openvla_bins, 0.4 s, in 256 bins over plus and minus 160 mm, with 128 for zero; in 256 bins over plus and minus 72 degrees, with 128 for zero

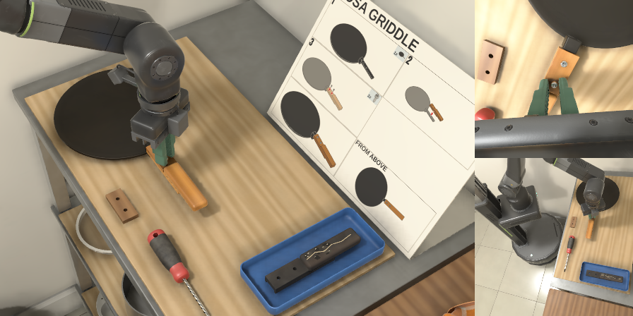R -129 -7 1280, -1 68 73, 48 -64 60, 14. Camera 996, 0 -68 -73

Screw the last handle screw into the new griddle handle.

128 129 129 128 127 127 0
